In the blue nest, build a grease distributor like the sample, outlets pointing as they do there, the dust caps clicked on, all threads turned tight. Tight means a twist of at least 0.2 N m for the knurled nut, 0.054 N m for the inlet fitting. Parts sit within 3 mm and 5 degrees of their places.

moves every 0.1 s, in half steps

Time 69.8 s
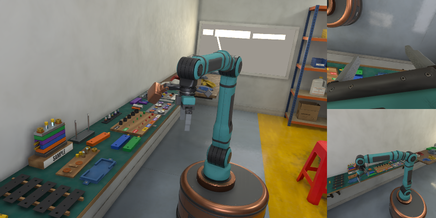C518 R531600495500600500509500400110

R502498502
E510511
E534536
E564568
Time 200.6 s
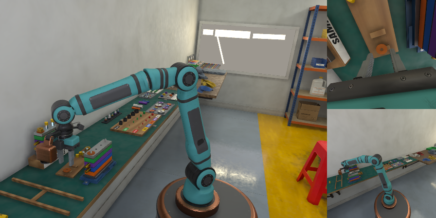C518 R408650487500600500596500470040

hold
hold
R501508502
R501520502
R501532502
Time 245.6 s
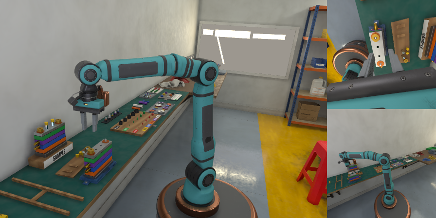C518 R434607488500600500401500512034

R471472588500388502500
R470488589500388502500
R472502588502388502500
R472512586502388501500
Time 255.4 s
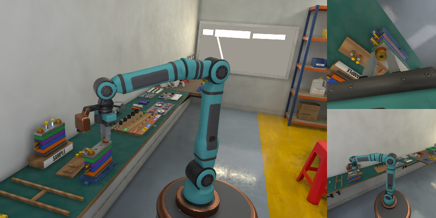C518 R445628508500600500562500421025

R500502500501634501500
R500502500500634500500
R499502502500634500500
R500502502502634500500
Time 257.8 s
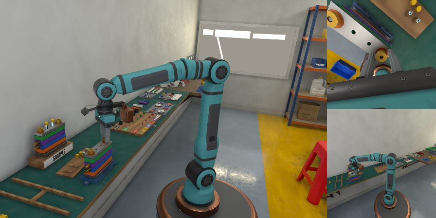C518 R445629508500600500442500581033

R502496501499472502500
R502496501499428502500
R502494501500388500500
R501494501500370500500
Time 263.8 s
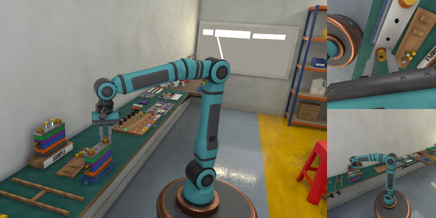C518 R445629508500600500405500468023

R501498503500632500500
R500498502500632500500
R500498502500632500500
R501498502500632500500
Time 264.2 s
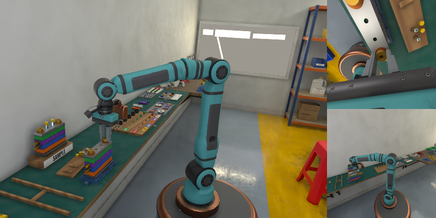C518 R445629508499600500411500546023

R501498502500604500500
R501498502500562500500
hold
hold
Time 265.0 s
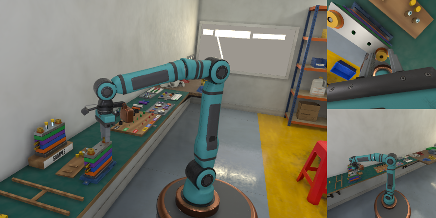C518 R445629508500600500442500582032

R502496501500472500500
R502496501500428500500
R502498501500388500500
R501498501500370500500
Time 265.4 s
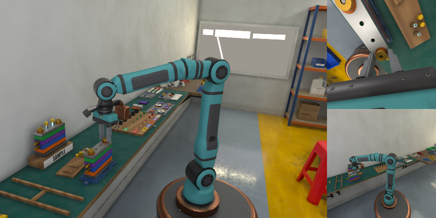C518 R445629508500600500413500549032

R501498502500366500500
R503498501500364500500
R502498502500364500500
R502498500500366500500
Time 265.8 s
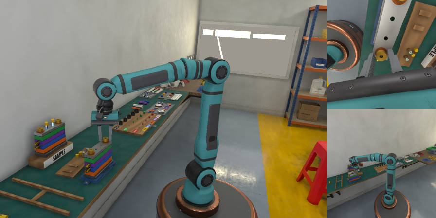C518 R445629508500600500405500469032

R502496500500366500500
R502498501499366502500
R502498501499366502500
R501498501499366501500
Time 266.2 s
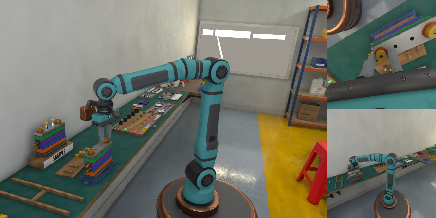C518 R445629508500600500448500415032

R501496502500366500500
R503498501500366500500
R502498502500366500500
R502498502498366500500
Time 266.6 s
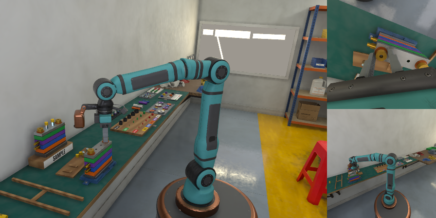C518 R445629508500600500536500407032

R501496502498364499500
R502498501500364500500
R502498501500366500500
R501498502500366500500
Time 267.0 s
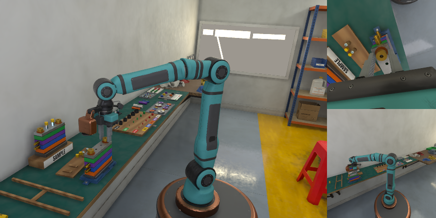C518 R445629508500600500593500463032

R501498502498366501500
R502498501498366501500
R502498502500366500500
R502496500500366500500
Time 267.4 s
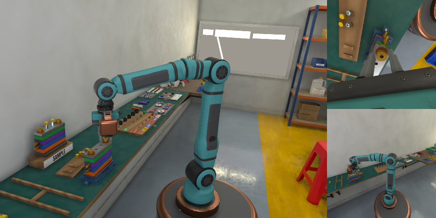C518 R445629508499600500595501532032

R502498501500366500500
R502498501500366500500
R501498501501366499500
R501498502502366499500
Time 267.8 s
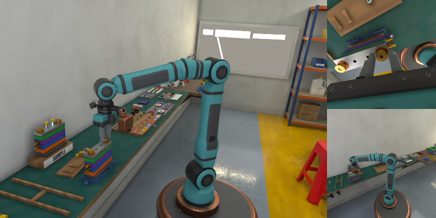C518 R445629508500600500532500595032

R503498501500372500500
R502498502500404500500
R502496502500442500468
R500496500500476500500
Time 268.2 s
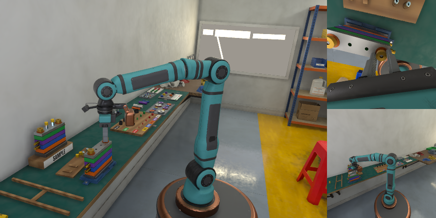C518 R445629508500600500478500598025

hold
hold
R500498500500508500500
R500498500500546500500
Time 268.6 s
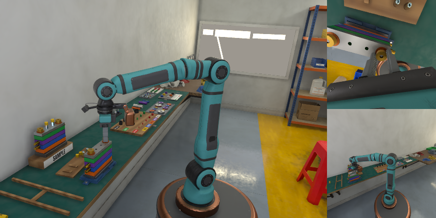C518 R445629508500600500478500598025

R500498500500588500500
R500498500500620500500
R500498500500632502500
R500498500500634502500
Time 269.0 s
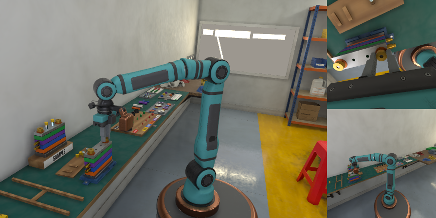C518 R445629508500600500545500589025

R501498502501634502500
R501498502500634500500
R501498501500636500500
R500498500500634500500
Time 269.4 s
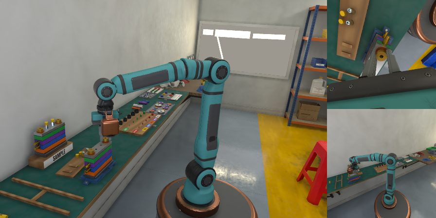C518 R445629508500600500592500539025

R500498500500634500500
R500498500500632500500
R500498500500632500500
R500498500500632500500
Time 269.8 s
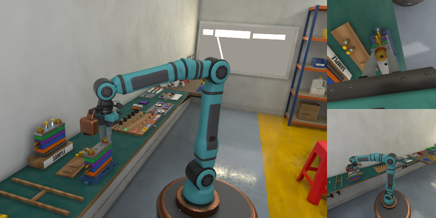C518 R445629508500600500587500451025

R500498500500632500500
R500498500500632500500
R500498500500632500500
R500498500500632500500
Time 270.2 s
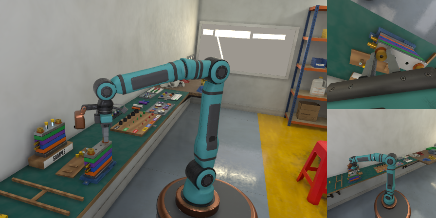C518 R445629508501600500526500403025

R500498500499632502500
R500498500500632502500
R500498500500632502500
R500498500500632500500
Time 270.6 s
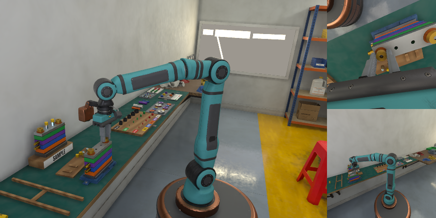C518 R445629508500600500448500414025

R501498502500632500500
R501498502500632500500
R501498501500632500500
R502498501500632500500
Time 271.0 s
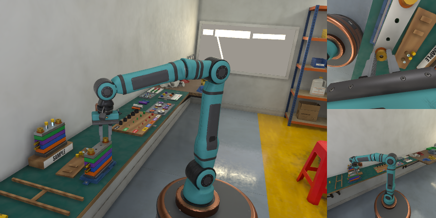C518 R445629508500600500403500478025

R500498500500634500500
R500498500500634500500
R500498500500632500500
R500498500500630500500
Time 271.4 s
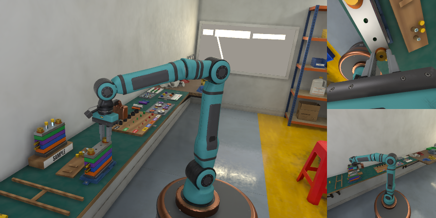C518 R445629508499600500411500546025

R500498500500604500500
R501498502500562500500
hold
hold
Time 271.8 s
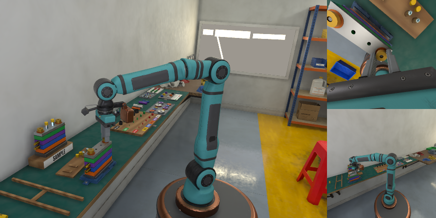C518 R445629508500600500442500581025

hold
R502498501500500500510
R500498500500500500507
R502498501500490500500
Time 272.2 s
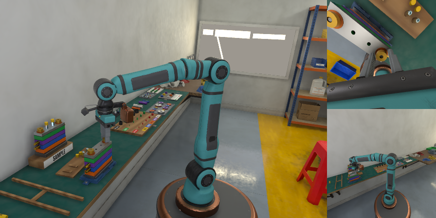C518 R445629508500600500442500581032

R502496501500450500500
R503496502500406500500
R502496501500376500500
R501498502500366500500
